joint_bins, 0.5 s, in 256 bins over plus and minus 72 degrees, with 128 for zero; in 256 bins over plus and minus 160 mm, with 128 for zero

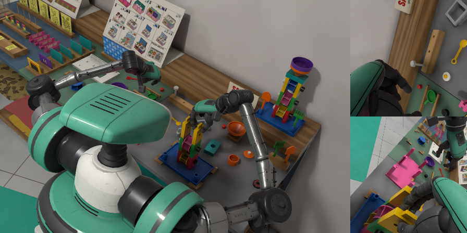R joints 88 34 -53 101 101 -86 -26, 471 -21 225, -1 3 -100, -2 100 3, 14, tips 15 32 125, 24 61 125, 7 61 126, -10 43 55, -22 42 51. L joints 70 66 -42 118 54 -81 6, 559 301 189, 21 41 -89, -89 45 0, 20, tips 15 -23 125, 15 -72 126, 6 -43 75, -10 -40 66, -22 -39 60. Torso joints 174. Base. Camera -326 -439 1079, 62 41 -67, 62 -78 10

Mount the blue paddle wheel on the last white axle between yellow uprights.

138 132 133 130 129 122 141 56 128 126 128 128 130 128 127 131 128 128 127 133 128 127 133 140 94 108 89 90 139 111 52 128 128 128 128 128 128 128 128 128 128 128 128 128 128 128 128 128 128 128
